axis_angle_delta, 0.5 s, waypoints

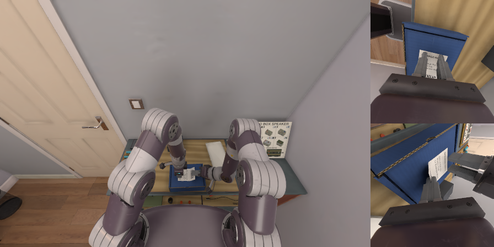R 354 -54 109, 30 69 -65, -3 69 72, 0. L 352 38 113, 0 1 -100, 100 5 0, 27. Base. Camera 25 -1 857, 72 0 -70, 0 -100 0

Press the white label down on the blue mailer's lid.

right position: 0.0 0.0 0.0; rotation: -0.91 -0.13 0.39 0.2; gripper: 0.0
left position: 0.0 -0.4 -1.8; rotation: -0.92 -0.28 0.28 0.3
base: 0.0 0.0 0.0
